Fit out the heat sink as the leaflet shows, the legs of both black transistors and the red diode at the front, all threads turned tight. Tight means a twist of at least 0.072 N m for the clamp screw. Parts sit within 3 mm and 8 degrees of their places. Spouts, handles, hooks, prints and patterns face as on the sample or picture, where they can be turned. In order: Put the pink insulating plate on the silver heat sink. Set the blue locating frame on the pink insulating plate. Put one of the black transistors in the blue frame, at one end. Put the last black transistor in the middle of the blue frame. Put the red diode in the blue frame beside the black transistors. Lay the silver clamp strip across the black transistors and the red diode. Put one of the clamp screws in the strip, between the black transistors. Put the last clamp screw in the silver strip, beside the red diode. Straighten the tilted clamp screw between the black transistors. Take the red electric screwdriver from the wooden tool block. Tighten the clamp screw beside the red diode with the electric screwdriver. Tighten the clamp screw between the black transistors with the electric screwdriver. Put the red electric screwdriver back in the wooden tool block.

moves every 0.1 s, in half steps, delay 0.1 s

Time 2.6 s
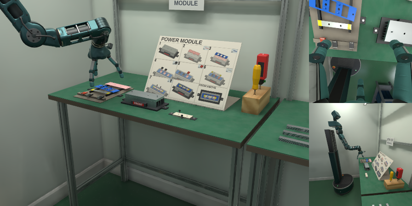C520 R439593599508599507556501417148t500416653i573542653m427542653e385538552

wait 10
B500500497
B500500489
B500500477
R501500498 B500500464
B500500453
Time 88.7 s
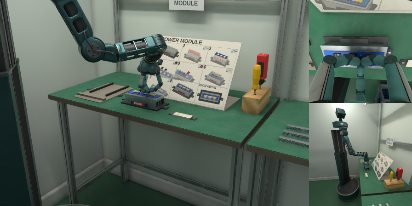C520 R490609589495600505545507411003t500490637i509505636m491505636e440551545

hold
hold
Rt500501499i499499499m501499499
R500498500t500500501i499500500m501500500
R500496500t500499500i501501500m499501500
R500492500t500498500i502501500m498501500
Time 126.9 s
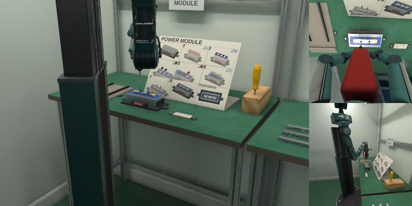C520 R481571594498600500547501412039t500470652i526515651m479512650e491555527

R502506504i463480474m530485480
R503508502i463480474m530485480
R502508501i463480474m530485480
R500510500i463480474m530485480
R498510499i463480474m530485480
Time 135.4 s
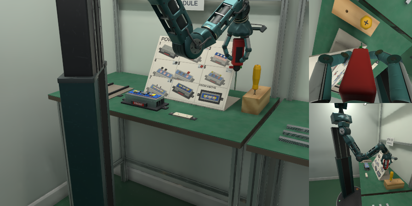C520 R586568576497600503446501416039t500470652i526515650m479512650e529544529

R602498549501516498500i462480472m529486482
R591498544501514498500i462480472m529486482
R572498536502510497500i462480472m529486482
R547500523i462480472m529486482
R524502514i462480472m529486482
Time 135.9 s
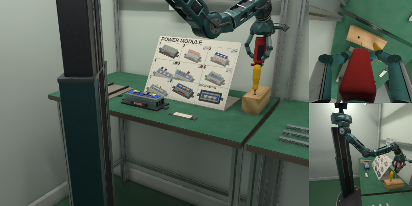C520 R610568587497600504436501423039t500470652i526515650m479512650e546529538

R509500509501500498500i462480472m529486482
Ri462480472m529486482
Ri462480472m529486482
Ri462480472m529486482
Ri462480472m529486482
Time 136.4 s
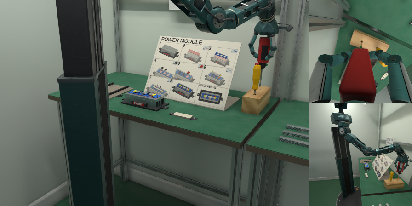C520 R614569589498600504436502423039t500470652i526515650m479512650e548526539

Ri462480472m529486482
Ri462480472m529486482
Ri462480472m529486482
Ri462480472m529486482
R498498499i462480472m529486482
R494502501i462480472m529486482
R490510503i462480472m529486482
R492520504i462480472m529486482
R496528502i462480472m529486483
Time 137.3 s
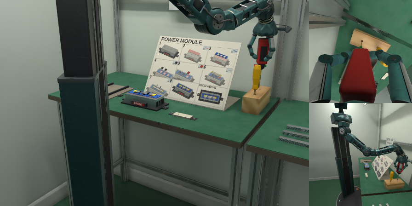C520 R613571589499600504436502423039t500470652i526515650m479512650e547526539

R497544500i462481472m529486483
R496566499i462481473m528486484
R495584497t500530484i465480480m529483481
R493600495
R513510509499500502500i466480481m527485484
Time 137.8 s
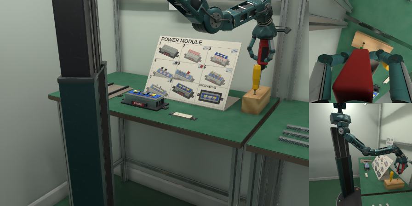C520 R614572590504600507436508423038t500469651i526515648m481511646e547526539

Rm525485487
hold
Rt500531486i466480479m527484484
R490512493
hold
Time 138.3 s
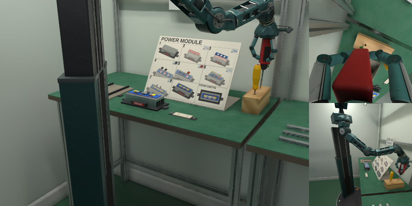C520 R616572592503600506436507423038t500469651i525515650m481511647e548526540

R500510500
R504510501m527484482
R503506500
hold
R495504497
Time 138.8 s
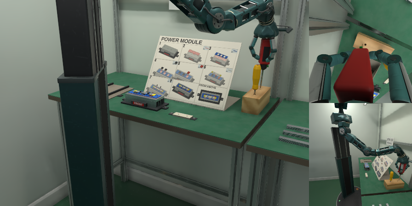C520 R616571592503600507436507423038t500469651i525514650m481511647e547526540

R497504498
hold
hold
hold
hold
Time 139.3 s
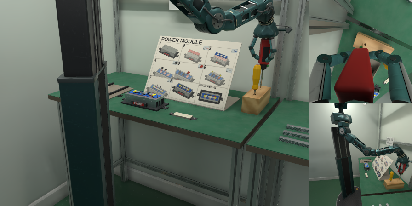C520 R615571592503600507436507423038t500469651i525514650m481511647e547526540

R500504497
hold
hold
hold
hold
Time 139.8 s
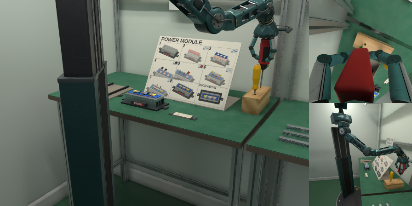C520 R615571591503600507436507423038t500469651i525514650m481511647e547526540

hold
Rm527484481
hold
hold
hold
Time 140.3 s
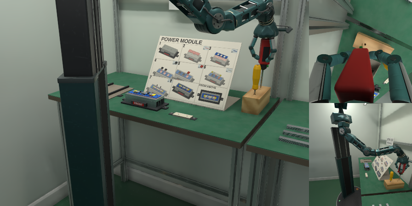C520 R615571591503600507436507423038t500469651i525514650m481511647e547526540

hold
hold
hold
hold
hold
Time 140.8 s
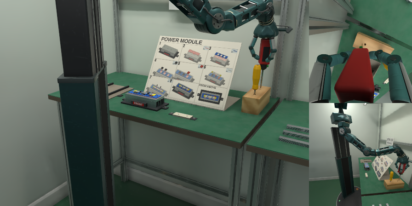C520 R615571591503600507436507423038t500469651i525514650m481511647e547526540

Rt500530486m528483480
hold
hold
hold
hold
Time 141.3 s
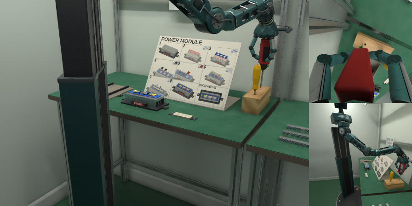C520 R615571591503600507436507423038t500469651i525514650m481511647e547526540

hold
hold
hold
hold
hold
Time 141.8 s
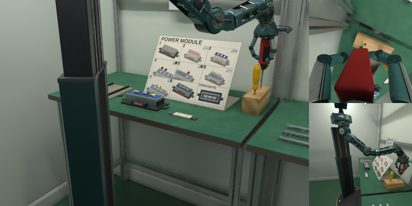C520 R615571591503600507436507423038t500469651i525514650m481511647e547526540

hold
hold
hold
hold
hold
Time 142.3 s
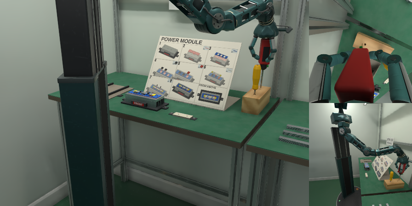C520 R615571591503600507436507423038t500469651i525514650m481511647e547526540

hold
Rm528483480
Rm528483479
hold
hold
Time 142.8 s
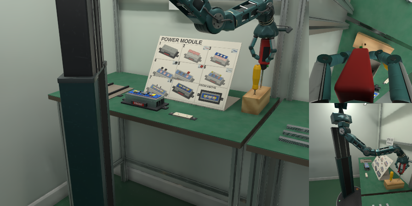C520 R615571591503600507436507423038t500469651i525514650m481511647e547526540

hold
hold
hold
hold
Rt500530487m528482479
